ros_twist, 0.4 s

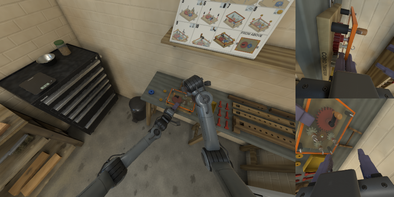R 659 -270 187, 53 -26 -81, 84 31 45, 62. L 614 -226 51, 76 -65 -1, 1 0 100, 6. Base. Head 0 56. Camera 231 0 708, 56 0 -83, 0 -100 0

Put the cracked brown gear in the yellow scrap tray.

right_twist: {linear: {x: 0.000, y: 0.000, z: 0.000}, angular: {x: 0.00, y: 0.00, z: 0.00}}
right_gripper: {position: 0.062}
left_twist: {linear: {x: 0.002, y: 0.001, z: 0.060}, angular: {x: 0.00, y: 0.00, z: 0.00}}
left_gripper: {position: 0.000}
cmd_vel: {linear: {x: 0.000, y: 0.000}, angular: {z: 0.000}}
head: {pan: 0.00, tilt: 0.00}
